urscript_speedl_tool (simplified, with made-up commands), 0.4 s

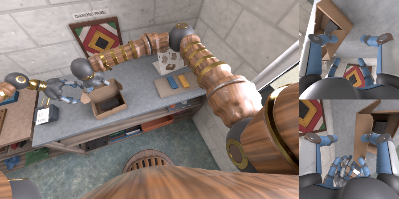R -334 580 486, -26 82 51, -36 40 -84, 101, tips 0 -60 179, 60 0 179, 0 61 179, -59 0 179. L -501 689 453, 45 84 31, -76 54 -36, 100, tips 0 59 179, 60 0 179, 0 -60 179, -60 0 179. Base. Camera 1693, 0 86 50, 100 0 0

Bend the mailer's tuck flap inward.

right: speedl(in_tool([0.191, -0.087, -0.048, -0.19, 0.21, 0.29]), a=5)
right: rq_move(124)
right: set_thumb([0.000, 0.000, 0.000])
right: set_index([0.000, 0.000, 0.000])
right: set_middle([-0.002, -0.002, 0.000])
right: set_ring([0.000, 0.000, 0.000])
left: speedl(in_tool([0.001, -0.002, 0.000, 0.00, 0.00, 0.00]), a=5)
left: rq_move(124)
left: set_thumb([0.000, 0.000, 0.000])
left: set_index([0.000, 0.000, 0.000])
left: set_middle([0.000, 0.000, 0.000])
left: set_ring([0.000, 0.000, 0.000])
set_base([0.000, 0.000, 0.000])
